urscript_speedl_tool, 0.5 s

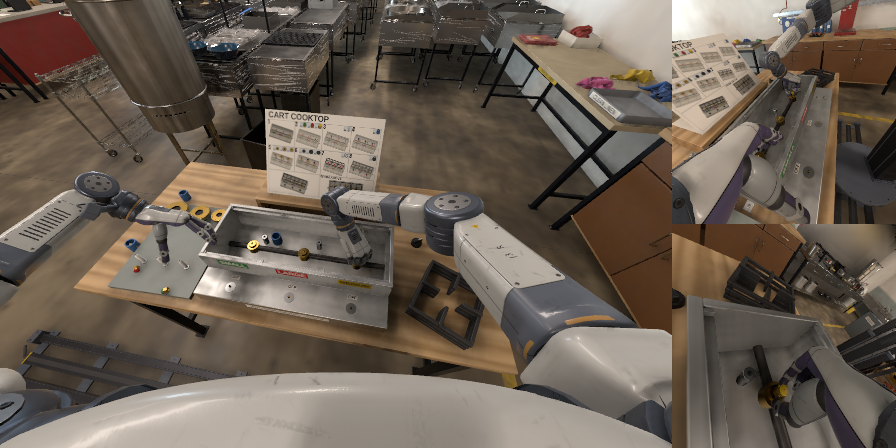R 73 664 376, 0 100 0, 57 0 -82, 9, tips 15 30 124, 15 64 125, 6 44 74, -10 40 66, -21 39 59. L -391 513 316, 23 87 -44, -88 0 -47, 96, tips 15 12 123, 21 -106 124, 4 -106 125, -13 -107 122, -28 -104 102. Base. Head 0 52. Camera 1525, 0 79 62, 100 0 0

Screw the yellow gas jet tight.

speedl(in_tool([0.000, 0.001, 0.001, 0.00, 0.00, 0.72]), a=5) # right
rq_move(255) # right
set_thumb([0.006, 0.042, -0.016]) # right
set_index([0.008, -0.044, -0.019]) # right
set_middle([0.000, 0.000, -0.005]) # right
set_ring([0.000, 0.000, -0.006]) # right
set_little([-0.001, 0.000, -0.006]) # right
speedl(in_tool([0.000, 0.000, 0.000, 0.00, 0.00, 0.00]), a=5) # left
rq_move(0) # left
set_thumb([0.000, 0.000, 0.000]) # left
set_index([0.000, 0.000, 0.000]) # left
set_middle([0.000, 0.000, 0.000]) # left
set_ring([0.000, 0.000, 0.000]) # left
set_little([0.000, 0.000, 0.000]) # left
set_base([0.000, 0.000, 0.000])
set_head([0.00, 0.00])
